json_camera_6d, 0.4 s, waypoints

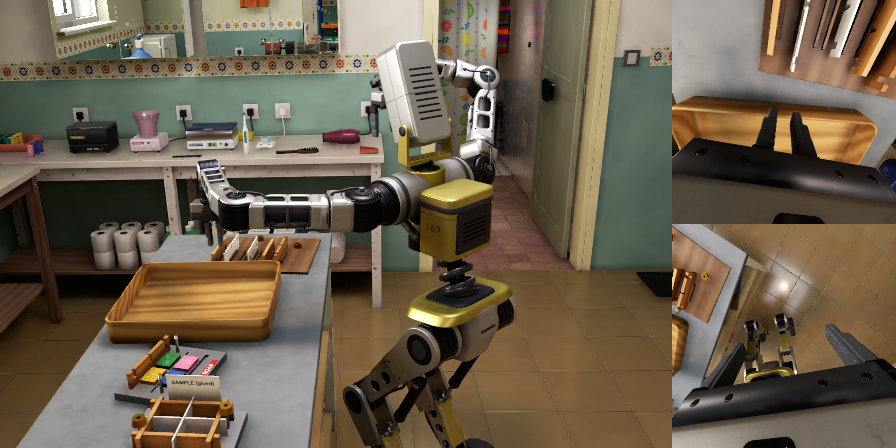R 164 -290 2091, 3 94 35, 75 -25 61, 110. L -343 50 1937, 3 94 35, 99 2 -15, 19. Base. Camera 831, -3 -94 -35
{"right": {"position": [0.164, -0.290, 2.091], "rotation": [-0.661, -0.247, 0.709, 0.750, -0.252, 0.611], "gripper": 0.110}, "left": {"position": [-0.343, 0.050, 1.937], "rotation": [0.151, -0.348, 0.925, 0.988, 0.024, -0.152], "gripper": 0.019}, "base": [0.000, 0.000, 0.000]}

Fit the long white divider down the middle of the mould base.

{"right": {"position": [0.164, -0.290, 2.091], "rotation": [-0.661, -0.247, 0.709, 0.750, -0.252, 0.611], "gripper": 0.110}, "left": {"position": [-0.327, 0.016, 2.058], "rotation": [0.121, -0.350, 0.929, 0.992, 0.014, -0.124], "gripper": 0.019}, "base": [0.000, 0.000, 0.000]}
